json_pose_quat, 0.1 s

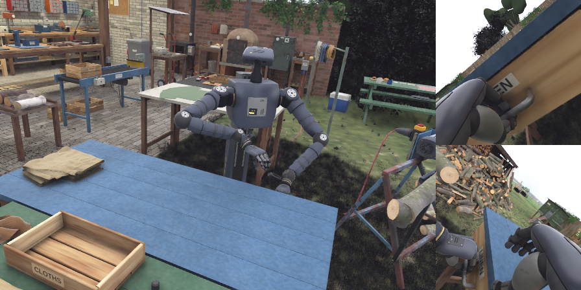R 461 -71 888, 37 22 -90, 77 48 43, 56, tips 15 11 125, 21 82 126, 4 83 125, -12 83 122, -27 85 109. L 542 -4 697, 45 -36 -82, -63 52 -58, 0, tips 15 -40 123, 20 -48 123, 6 -45 122, -12 -47 119, -28 -53 110. Base. Camera 1848 -764 1621, -88 28 -38, 26 96 9
{"right": {"position": [0.461, -0.071, 0.888], "rotation": [0.110, 0.476, 0.852, 0.188], "gripper": 0.056, "thumb": [0.015, 0.011, 0.125], "index": [0.021, 0.082, 0.126], "middle": [0.004, 0.083, 0.125], "ring": [-0.012, 0.083, 0.122], "little": [-0.027, 0.085, 0.109]}, "left": {"position": [0.542, -0.004, 0.697], "rotation": [0.132, -0.408, 0.861, -0.274], "gripper": 0.000, "thumb": [0.015, -0.040, 0.123], "index": [0.020, -0.048, 0.123], "middle": [0.006, -0.045, 0.122], "ring": [-0.012, -0.047, 0.119], "little": [-0.028, -0.053, 0.110]}, "base": [0.000, 0.000, 0.000]}

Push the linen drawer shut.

{"right": {"thumb": [0.016, 0.011, 0.124], "middle": [0.004, 0.082, 0.125]}, "left": {"position": [0.543, -0.004, 0.697], "thumb": [0.021, -0.077, 0.101], "index": [0.020, -0.032, 0.114], "middle": [0.005, -0.040, 0.119], "little": [-0.027, -0.049, 0.109]}}
